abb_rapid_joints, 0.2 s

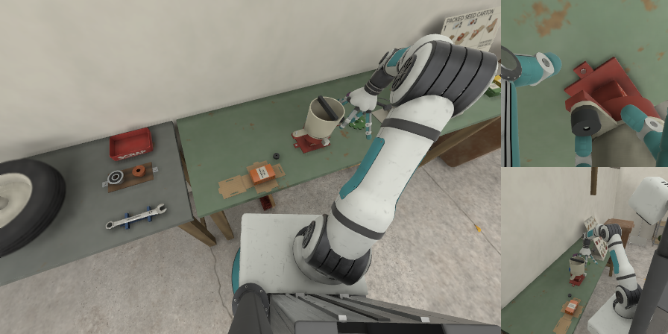R joints 26 38 84 11 70 -141, 588 -209 955, -9 24 -97, -33 91 26, 77, tips 0 -45 147, 112 -36 130, 27 36 146, -30 39 147, -112 -36 130. Torso joints 653. Base. Camera 9 187 1581, 48 1 -88, 2 -100 0
MoveAbsJ [26.1,37.5,83.8,10.6,70.0,-141.0], vmax, fine, tool0;
g_MoveTo 76.7;
Set_thumb [0.0,-45.1,146.5];
Set_index [111.7,-36.4,130.3];
Set_middle [26.5,36.0,146.3];
Set_ring [-30.0,39.0,147.2];
Set_little [-111.6,-36.1,130.4];
Set_torso [652.6];
Set_base [0.0,0.0,0.0];

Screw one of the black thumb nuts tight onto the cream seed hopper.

MoveAbsJ [26.2,37.4,83.9,10.8,69.9,-141.1], vmax, fine, tool0;
g_MoveTo 74.5;
Set_thumb [0.0,-44.5,146.4];
Set_index [112.9,-36.7,129.0];
Set_middle [26.7,36.2,146.3];
Set_ring [-27.2,36.1,146.1];
Set_little [-113.6,-36.7,128.2];
Set_base [-0.1,0.0,0.0];
